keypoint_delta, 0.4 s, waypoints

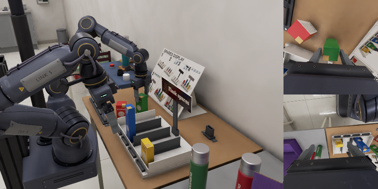R -108 374 629, 19 98 9, -40 0 92, 110. L -16 570 1166, 0 100 0, 70 0 72, 61. Base. Camera 667, -1 43 90, 100 3 0

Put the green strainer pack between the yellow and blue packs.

R500500500500500498500501498 L500500500486499485514500515 B500501500
